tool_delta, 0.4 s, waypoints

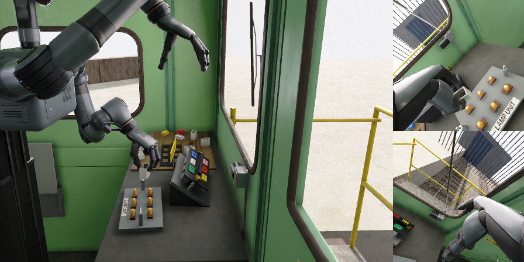R -37 121 947, 0 100 0, 100 0 -6, 96, tips 17 -13 122, 29 106 123, 6 107 125, -18 107 121. L -175 488 1081, -1 100 0, -98 -1 18, 21, tips 16 -27 123, 25 -65 124, 6 -64 124, -14 -43 56. Base. Camera 639, 0 31 95, 100 -1 0

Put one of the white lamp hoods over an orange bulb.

R500500500 L598456544500500466486t501486496i500507498m500507497r500500500 B500500500
